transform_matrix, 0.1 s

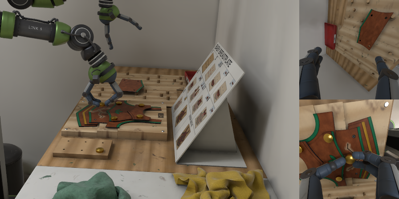R 379 -154 33, 0 1 -100, -100 9 0, 13, tips 0 -16 129, 12 15 130, -12 14 130. L 442 269 196, 58 8 -81, -80 -11 -59, 126, tips 0 75 145, 12 -74 147, -12 -74 147. Base. Camera 465 -1261 453, 6 94 -33, 100 -5 4
right matrix: -0.094 -0.996 -0.001 0.379 -0.996 0.094 0.006 -0.154 -0.006 0.001 -1.000 0.033; gripper: 0.013; thumb: 0.000 -0.016 0.129; index: 0.012 0.015 0.130; middle: -0.012 0.014 0.130
left matrix: 0.136 -0.801 0.583 0.442 -0.991 -0.108 0.083 0.269 -0.004 -0.589 -0.808 0.196; gripper: 0.126; thumb: 0.000 0.075 0.145; index: 0.012 -0.074 0.147; middle: -0.012 -0.074 0.147
base: 0.000 0.000 0.000

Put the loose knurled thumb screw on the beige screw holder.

right matrix: -0.282 -0.959 -0.002 0.385 -0.959 0.282 -0.003 -0.217 0.003 0.001 -1.000 0.032; gripper: 0.000; thumb: 0.000 -0.012 0.127; index: 0.012 0.013 0.129; middle: -0.012 0.012 0.128
left matrix: 0.136 -0.801 0.583 0.442 -0.991 -0.107 0.083 0.269 -0.004 -0.589 -0.808 0.196
